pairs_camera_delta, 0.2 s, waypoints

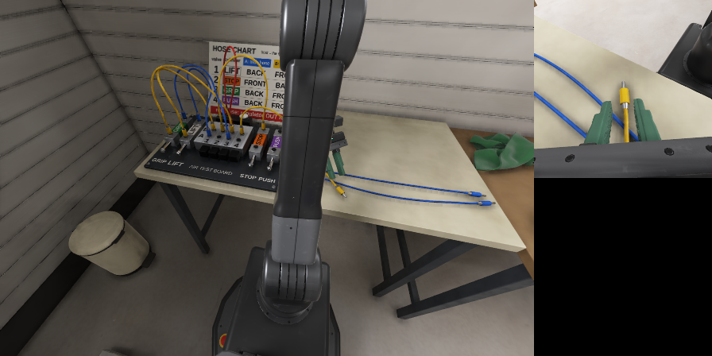R 219 -15 627, 31 95 2, -91 31 -28, 26. Base. Head 13 48. Camera 506, 0 -67 -74

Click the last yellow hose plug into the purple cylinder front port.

position x=+10 y=+35 z=-2 grip=+1 | base forward=+0 left=+0 turn_left=+0.0 | head pan=-0.2 tilt=-0.1
